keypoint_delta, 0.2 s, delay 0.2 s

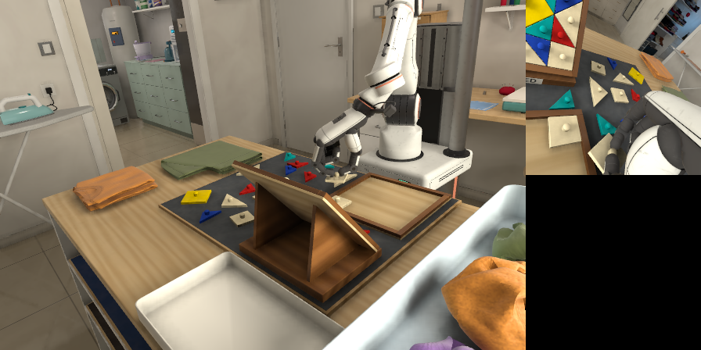R 164 452 976, -1 100 -1, -100 -1 3, 0, tips 24 50 154, 26 80 157, 9 62 94, -14 59 84, -30 58 76. Base. Camera 510, -4 40 92, 99 10 0

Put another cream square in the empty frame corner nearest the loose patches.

R578501516497500499508501508t500503499i500497499m500499500r500500500l500500500 B500500500
